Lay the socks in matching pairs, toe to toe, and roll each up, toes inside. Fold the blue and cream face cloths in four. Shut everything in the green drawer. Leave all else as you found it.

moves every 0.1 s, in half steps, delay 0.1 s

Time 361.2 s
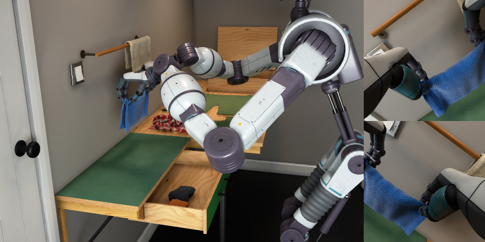C518 R451609697459591505410458510001t522547653i530568655m506568654e568606777 L438611650462591517583542462000t522450652i529428655m506431653e530619537

R473568508e512526491 L473568506
R475568506e512526489 L475568506
R477568505e512526489 L477568507
R480570504e512526489 L481570506
R484566503e510526490 L482566504
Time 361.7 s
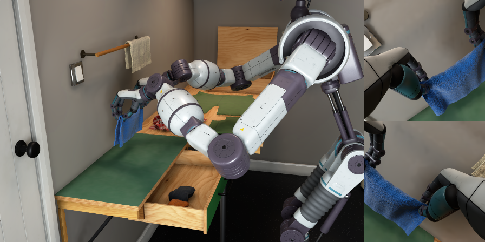C518 R444626699459591505410458510001t522547653i530568655m506568654e570611774 L432628652462591517583542462000t522450652i529428655m506431653e533624539

R487556505e510522492 L486554503
R491546504e508518492 L490546502
R494530501e505510495 L494532501
R496522501 L496522501
R498510500 L498510500
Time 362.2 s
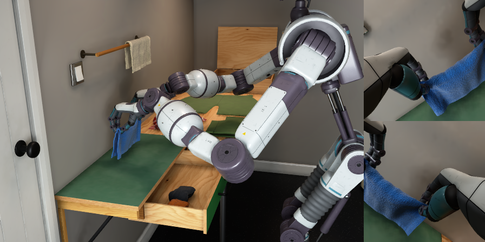C518 R441639700458591505410458510001t522547653i530568655m506568654e573617772 L429641653462591517583542462000t522450652i529428655m506431653e537629541

L500504500
hold
hold
hold
hold
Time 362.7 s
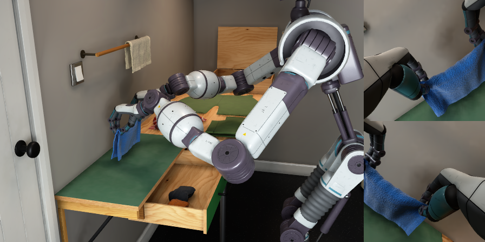C518 R441639700458591505410458510001t522547653i530568655m506568654e573617772 L429641653462591517583542462000t522450652i529428655m506431653e537630541

hold
R502508502 L502506500
R506516501500502502500 L506516499500500502500
R512526499501502504500 L511526495501500504500
R518534496499500504500 L515532495501502504500
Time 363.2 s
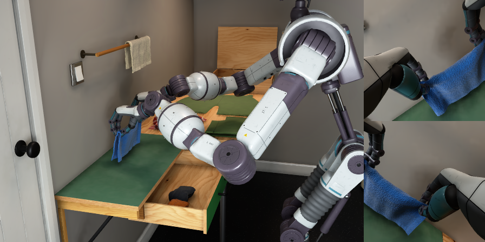C518 R442642700458590505410457511001t522547653i530569655m506568654e574618772 L430644652461590518582543462000t522450652i529428655m506431653e538630541

R521536495499500506500 L519536492501502506500
R523536495501500506500 L523538491503500505500
R525536494501500506500e527520500 L527536492503500505500
R527534494502500508500e529520502 L529534492502500508500
R531534491500500508500e533524499 L531534491502500508500
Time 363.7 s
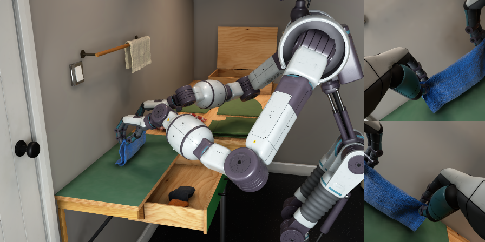C518 R448651699453588506413452511001t522547653i530569655m506568654e581625771 L436653650457588520580548463000t522450652i529428655m506431653e547636538

R535532490500500508500 L533532491503500505500
R535528490502500508500 L533528491503500505500e542516486
R535528490501500506500 L535528490504500507500e544518486
R537526490501500506500 L537526490502500508500e549520489
R539526489502500508500 L539526489501500506500e551520491
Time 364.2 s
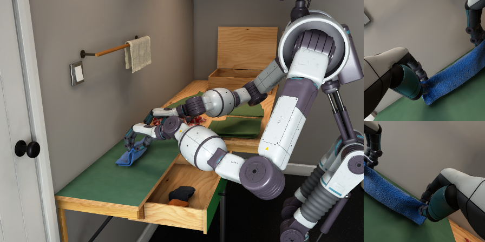C518 R457659696447585506416447510001t522547653i530569655m506568654e590631771 L445661648451584522576554464000t522450652i529428655m506431653e559641535

R537520490502502508500 L539522489504500507500e554518492
R539520489499502506500 L539524489503500505500e554520492
R539518489499500506500 L539520489503500505500e552518495
R537518490501500506500 L537516490501500506500
R531510491501500506500 L533512491501500506500
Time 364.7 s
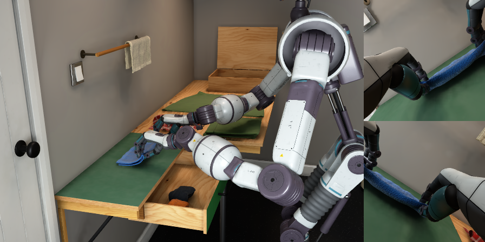C518 R468665693442581507420441510001t522547653i530569655m506568654e600637770 L455667645447581525573559466000t522449652i529428655m506431653e573646532

R527510494501500504500 L527510492
R520506496501500504500 L520508496500500502500
R514506497 L512504497501500504500
L506504499
hold
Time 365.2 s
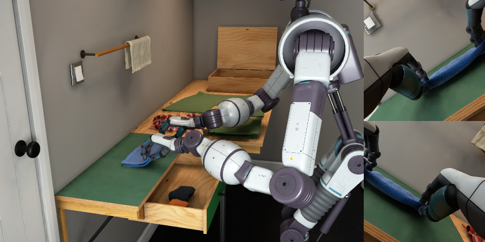C518 R473667692439579507422439510001t522547653i530569655m506568654e606640770 L461668643444579526571562466000t522449652i529428655m506431653e583649531

L500500500
hold
Li500512496
Rt500509497i499494497m500500499 Lt500495498i500506498m500499500
Rt500495499i500506499m500509500 Lt499508500i500496499m500491501
Rt499485501i500514500m500515501 Lt499517501i500489500m500485501
Rt499483501i500515500m500515500 Lt499519502i500488500m500486501
Rm500509500
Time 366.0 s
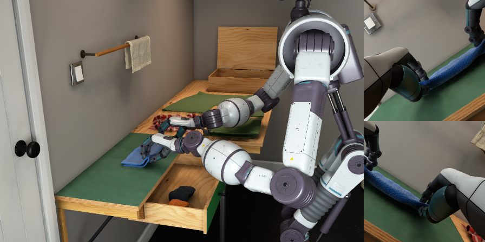C518 R473667692439579507422439510012t522543652i530574654m506576654e606640770 L461668643444579526571562466012t522456652i530424654m506423654e583649531

Rt500495500i500504500m500503500 Lt500505500m500498500
Lt500501500
Ri500499500
hold
hold
Rt500501500
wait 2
R506494499 L505494497
R512486497e502494508 L511488495
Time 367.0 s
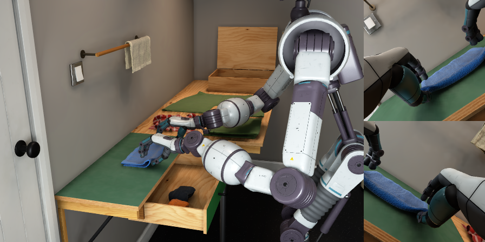C518 R473667692439579507422439510032t521532653i530584654m506585655e606640770 L461668643444579526571562466033t521469653i530415654m506416654e583649531

R518478498e503490512 L517480492502500498500
R520474498e505490513 L521474491
R520470498501496496500 L516470490499502496500
R518470498500490492500 L511470493496508493500
R515468501499486488500 L503466495493514489500
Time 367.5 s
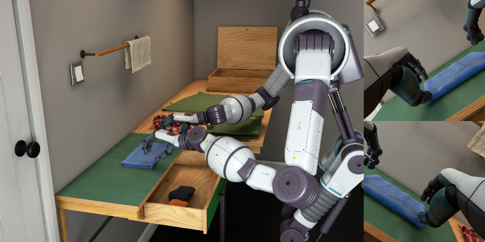C518 R479660691440580506420440508032t521532653i530584654m506584655e607635775 L465662641446580526572560465033t521469653i530415654m506416654e581643524

R513470501500482484500 L501466496491518486500
R511470504500480482500 L501470496490520484500
R509474502500478480500 L499474496490522484500
R504480501500478482500e473438543 L497478497490522484500
R498484502502478483500 L495482497491522486500
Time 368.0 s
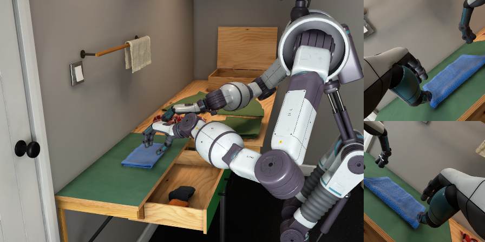C518 R482653691451587498413451495032t521532653i530584654m506584655e604625784 L467655640460588527572548450033t521469653i530415654m506416654e565626513

R497488503503476485500 L494486499491524488500
R497490503505474487500 L492486500490526490500
R496490501505474487500 L490488500490526492500
R496490501505474487500 L488488501490526492500
R496492501503474487500 L486490503490526492500
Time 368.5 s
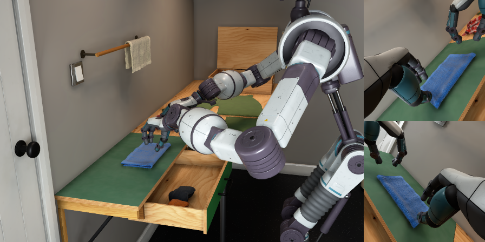C518 R482650691466594493411465471032t521532653i530584654m506584655e596607793 L466652640475594524561535429033t521469653i530415654m506416654e547603507

R494492501503474487500 L483490506490524492500
R494494501505474487500 L481492506490524492500
R494494501506476488500e466440512 L481492506490526492500
R492496500506476488500 L479494509490526492500
R492494500505474487500 L477494509490524492500
